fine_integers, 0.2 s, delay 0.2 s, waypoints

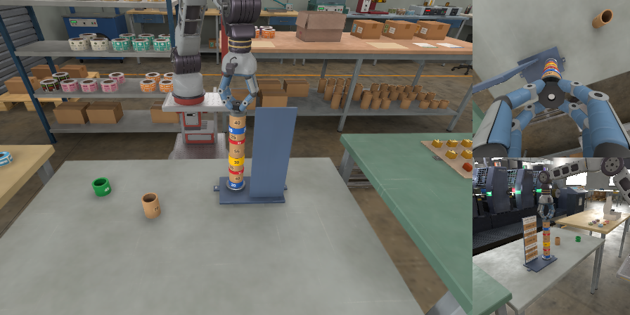R 900 219 1059, 0 0 -100, -33 -94 0, 18, tips 19 -16 144, 18 18 145, -18 17 145, -18 -16 145. Base. Camera 1618 167 1368, -82 6 -57, 5 100 2
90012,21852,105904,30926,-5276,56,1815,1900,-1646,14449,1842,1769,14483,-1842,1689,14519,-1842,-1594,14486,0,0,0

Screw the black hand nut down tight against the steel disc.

90126,21838,105465,30701,-6450,46,380,1808,867,13110,2042,-1922,12286,-1642,-2102,12220,-1642,2111,12386,-1,56,-1
